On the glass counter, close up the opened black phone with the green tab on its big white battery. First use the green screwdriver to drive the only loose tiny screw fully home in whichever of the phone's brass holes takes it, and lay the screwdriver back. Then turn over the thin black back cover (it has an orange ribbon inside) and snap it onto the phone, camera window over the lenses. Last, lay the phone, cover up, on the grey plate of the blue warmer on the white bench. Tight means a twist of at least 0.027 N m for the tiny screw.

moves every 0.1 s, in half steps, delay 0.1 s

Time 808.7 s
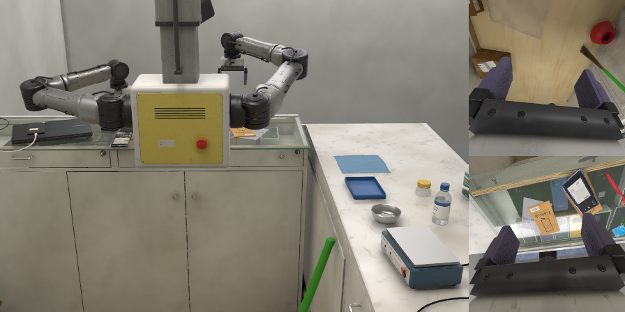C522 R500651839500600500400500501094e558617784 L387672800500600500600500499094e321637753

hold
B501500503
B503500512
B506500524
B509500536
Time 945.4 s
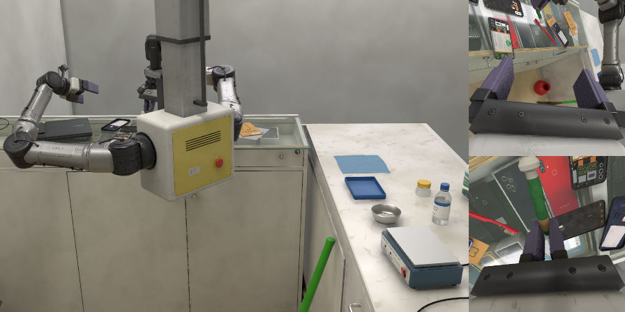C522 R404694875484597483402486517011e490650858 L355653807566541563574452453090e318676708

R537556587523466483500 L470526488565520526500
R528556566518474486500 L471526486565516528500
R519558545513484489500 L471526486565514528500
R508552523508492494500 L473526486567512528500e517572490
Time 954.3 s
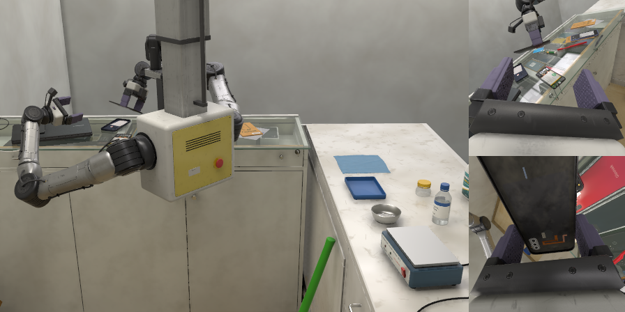C522 R382682858458580458557560556077e480647856 L342665801572500569560550437090e325711704

R465440401423550508500 L505500505
R465440401420546505500 L511500511
R466440404415538502500 L523500523
R466438404413532499500e504526507 L533500530
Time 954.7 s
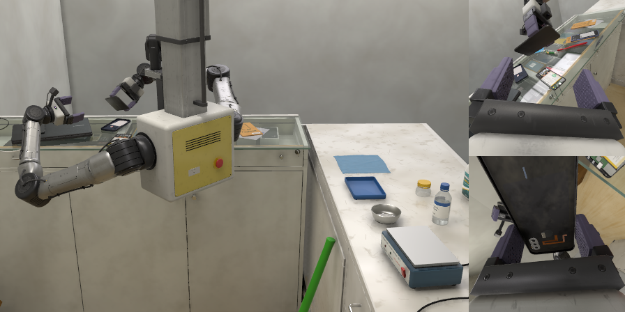C522 R375671841439553441563577504077e484649857 L343665803572500569560550437090e325711705

R467438406412524497500e494530507 L538500535
R470440413414518497500 L540500538
R476452429428512497500 L534500534
R483464448447506498500 L528500528e502494521
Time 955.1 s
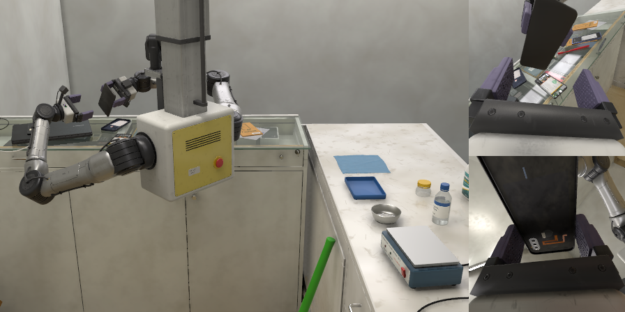C522 R369658822429513431561562450077e483655859 L351665810573500569560550437090e327711710

R489480470469504500500 L516500517
R493494488485502500500 L506500508
L503500503
R501500498
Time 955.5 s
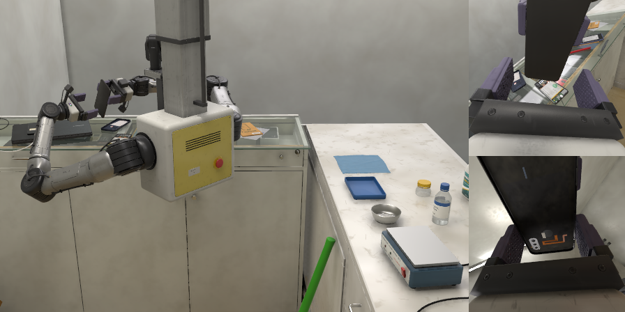C522 R366654817427500431560550437077e481661859 L354665813572500569560550437090e327710713

hold
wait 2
L503500503
L508500508
L515500514
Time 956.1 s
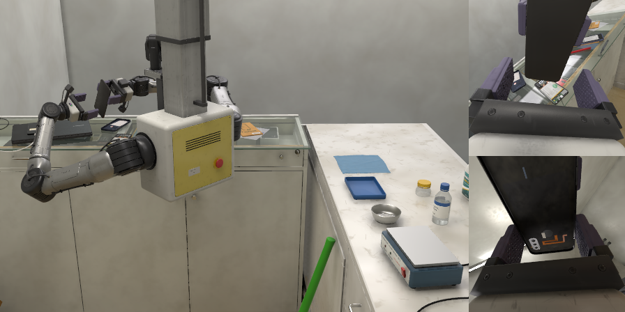C522 R367654817427500431560550437077e481661859 L354665813572500569560550437090e327710714

L520498520
L523498523
L525498523
L525500521
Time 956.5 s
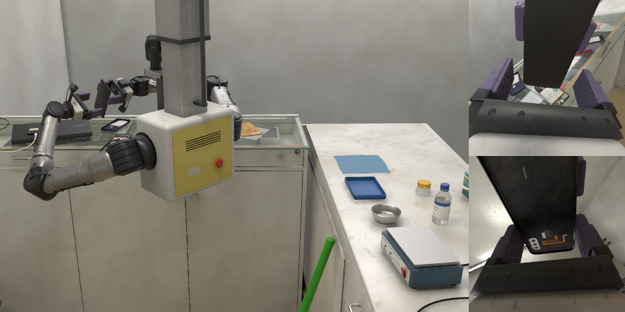C522 R367654817427500431560550437077e481661859 L358664817573500569560550437090e328710717

L522500518
L515500514
L508500508
L503500503
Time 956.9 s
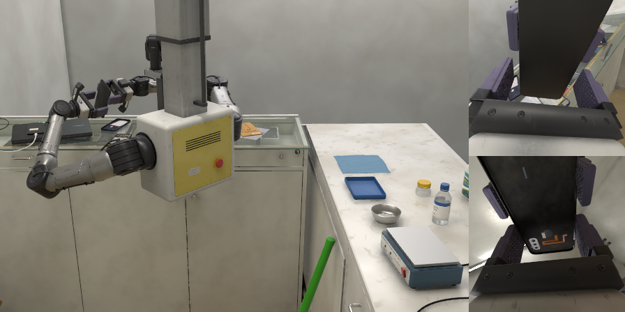C522 R367654817427500431560550437077e481661859 L363664821573500569560550437090e330710721

hold
hold
L500500500500500500493
hold
hold
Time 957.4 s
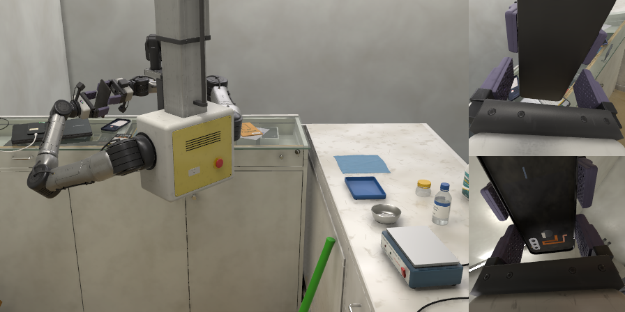C522 R367654817427500431560550437077e481661859 L363664821572500569560550437090e330710721

hold
L500500500500500500493
hold
L500500500500500500493
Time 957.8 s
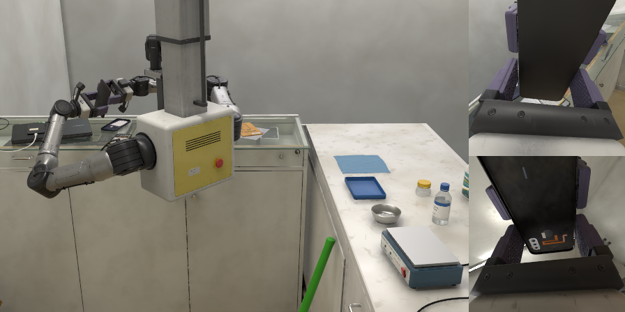C522 R367654817427500431560550437077e481661859 L363664821572500569560550437077e330710721

hold
L500500500500500500493
L500500500500500500504
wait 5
R500500500500500500513
hold
hold
hold
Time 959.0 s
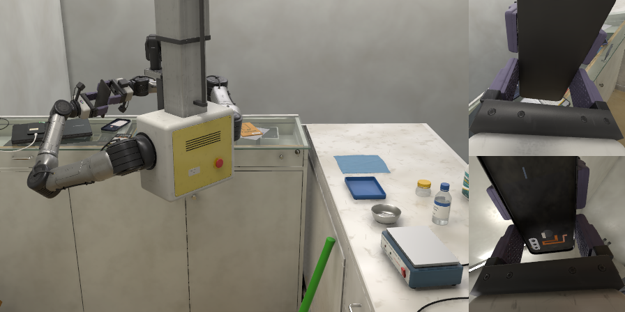C522 R367654817427500431560550437077e481661859 L363664821572500569560550437077e330710721

hold
hold
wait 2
R508500508 L495498497
R520500520 L490500491
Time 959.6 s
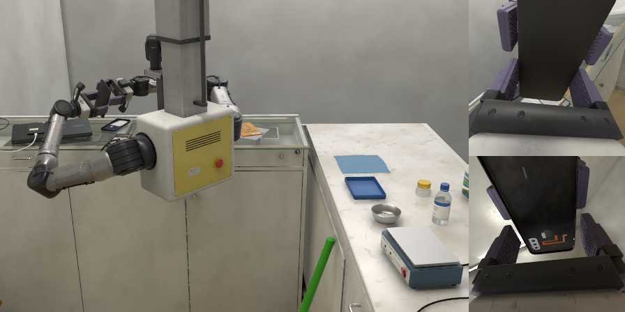C522 R367654817427500431560550437090e481661859 L363664821572500569560550437077e330710721

R536502537502500501500 L482500483
R548504546505500503500 L479500480
R556510553521504514500 L480502482498500501500
R558520555538506527500 L486506490491500502500e488486482
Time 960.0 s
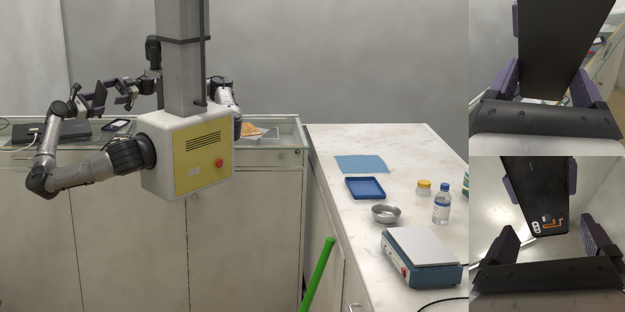C522 R375655824427501431558553439090e492662861 L359664818572500569560550437077e329710718

R558530555562508540500 L497514505478498504500
R554540552578510550500 L507522519463498507500
R554542552589508555500 L516532531448494509500
R556544553594506552500 L519538538437490510500
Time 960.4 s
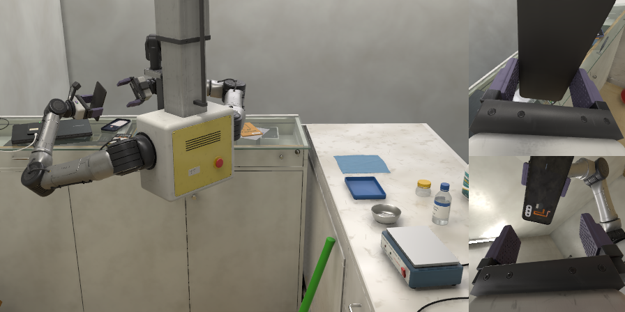C522 R387662835421509439533589470090e506668860 L359668820571516568559539429077e326701719

R556542553595504548500e571522490 L518542540435486511500
R556544553595502547500e568520487 L517542538434484513500
R556544553598498543500 L517540536436480514500
R556544553599494541500 L515540535438476516500
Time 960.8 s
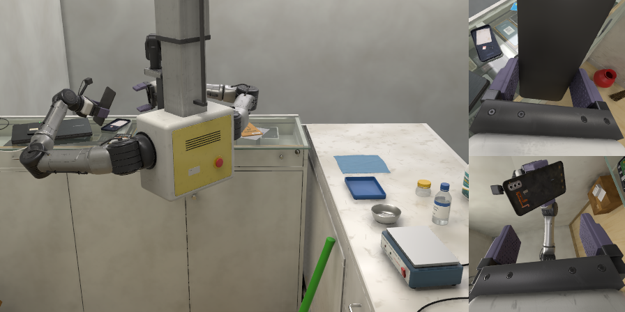C522 R399671846415519451500593536090e520673858 L363677828562552559565509424077e326685728

R556544553600492537500 L515538537440472517500
R556544553599490533500 L515538537441468519500
R555542550596490528500 L515536535444466522500e544428568
R550538547589488524500 L516536533448466525500
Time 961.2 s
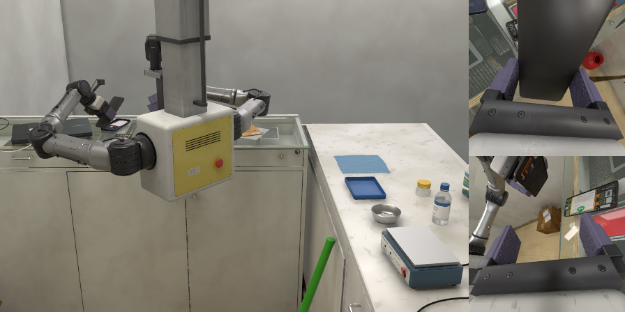C522 R410680857412529463478544587090e531677854 L366685835543581541579489440077e333671742

R536528535568490516500 L513536535450464526500
R523518523543494510500 L515536535451462528500
R511508511521496506500 L514534533457462530500
L513534528463464531500
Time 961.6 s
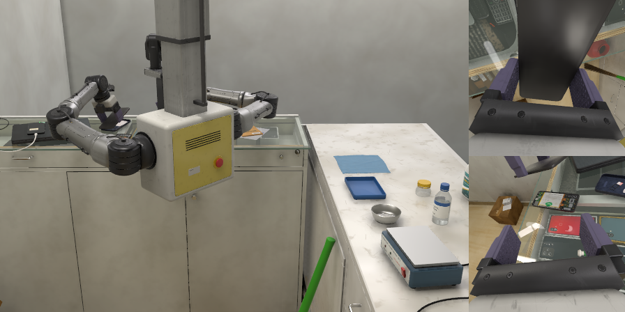C522 R417685863410534472470501595090e536678851 L369692842517597517594489468077e349662757

R500500500500500500500 L509540521473472524500
L507544514483482516500
L502544507492492508500
L501536502
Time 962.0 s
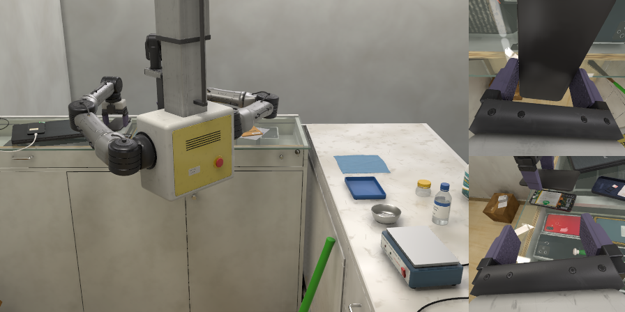C522 R418685863410534472470500595090e536678851 L371699846501600502599499485077e358662765

L500524500
L500514500
hold
hold
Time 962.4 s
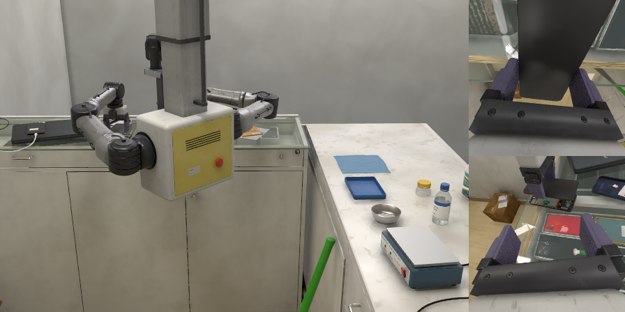C522 R418685863410534472470500595090e536678851 L371705846500600500599500486077e359665766

hold
L500508500
L500518500
L500530500
L500536500e498510499
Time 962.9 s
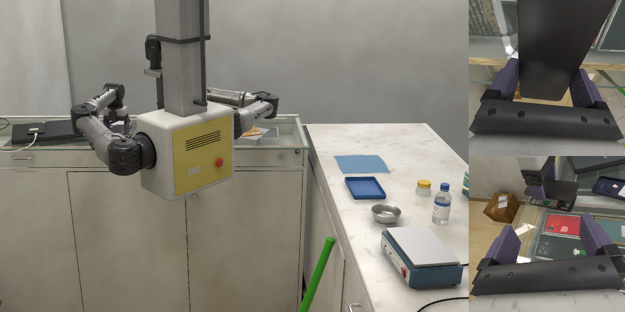C522 R418685863410534472470500595090e536678851 L371707846500600501599500486077e359667766

L498536499498498499500e500514500
L498528501e502514501
L499522502
L500516500
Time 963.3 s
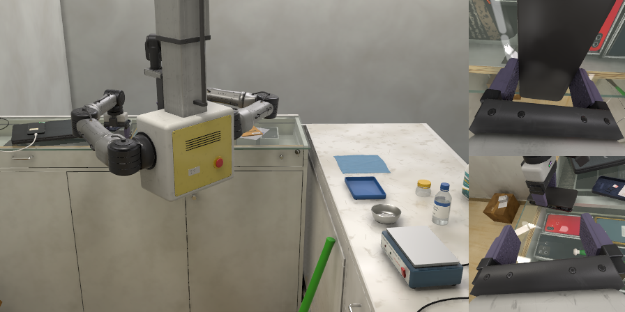C522 R418685863410534472470500595090e536679851 L371714846500600500599500487077e359669766

hold
L500502500
hold
hold
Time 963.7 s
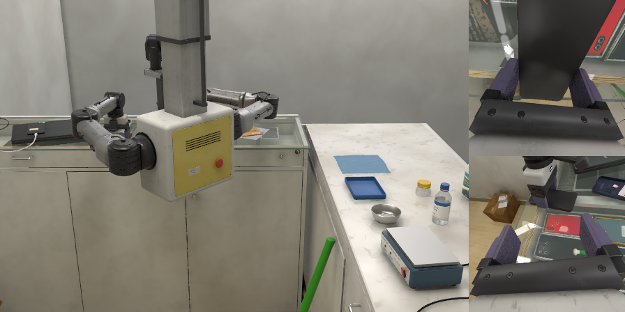C522 R418685863410534472470500595090e536679851 L371716846500600500599500487077e359670766

hold
L500502500
L500504500
L500506500
L501506498
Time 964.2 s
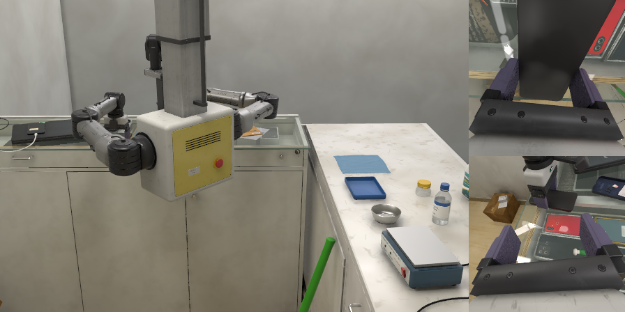C522 R418685863410534472470500595090e536679851 L371716847500600500599500487077e359670766

L501508498
hold
hold
L500500500500500500500
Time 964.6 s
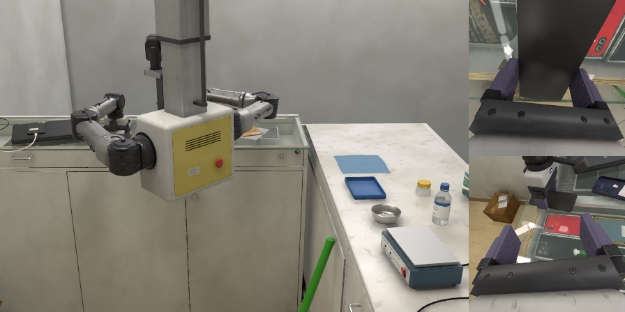C522 R418685863410534472470500595090e536679851 L371717846500600500599500487077e359671766

L500500500
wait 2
L500502500
L500504500
L500508500
L501510498
L501514498
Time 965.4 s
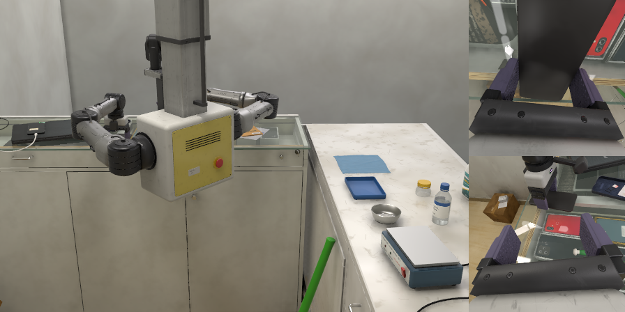C522 R418685863410534472470500595090e536678851 L371717846500600500599501487077e359671766

L501516498
L501518498
L501520498
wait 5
L501516498
L501514498
L501506498
L500500500
L500492500
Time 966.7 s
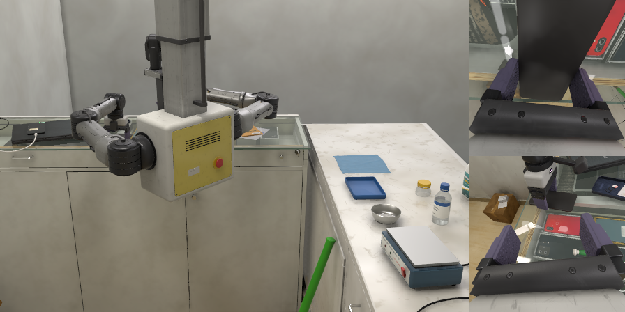C522 R417685863410534472470500595090e536679851 L371717846500600500599500487077e358671765

L500484500
L500478500
L499478502
L500484500
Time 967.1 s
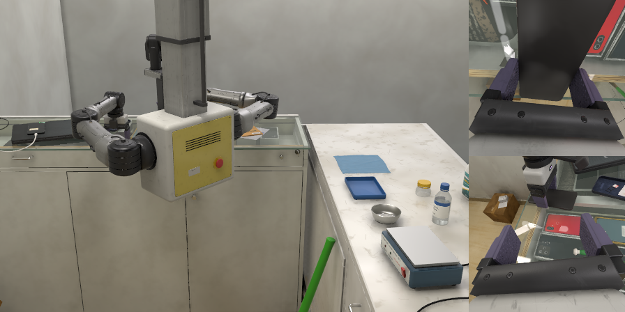C522 R418685863410534472470500595090e536679851 L371714846500600500599500487077e359669766

L500490500
hold
hold
hold
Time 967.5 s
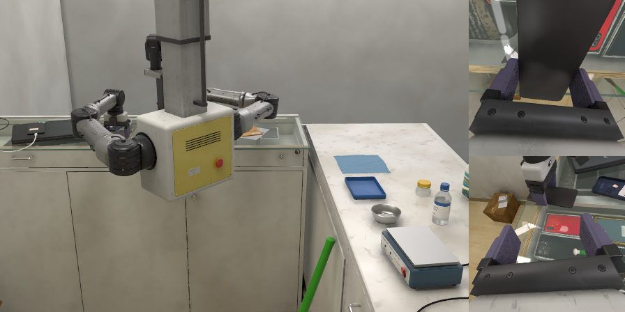C522 R418685863410534472470500595090e536679851 L371713846500600500599500487077e359669766

R499496498 L500490500
R495490495499500502500 L498482499
R490480491499498504500 L495468495500502500500
R487472488499496504500 L490458485
R485466486499496504500 L475452462500506500500e457466466
